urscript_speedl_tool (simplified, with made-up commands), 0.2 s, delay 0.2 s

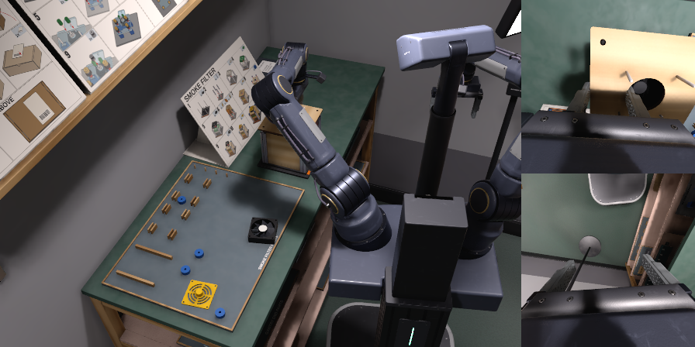R 510 1072 1321, 0 100 0, -99 0 15, 110. L 46 1178 1511, 0 100 0, -40 0 -92, 54. Base. Camera 1345, -5 70 71, 100 7 0

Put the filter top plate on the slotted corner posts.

right: speedl(in_tool([0.000, 0.000, 0.000, 0.00, 0.00, 0.00]), a=5)
right: rq_move(0)
left: speedl(in_tool([0.000, -0.003, 0.022, 0.00, 0.00, 0.00]), a=5)
left: rq_move(152)
set_base([0.000, 0.000, 0.00])
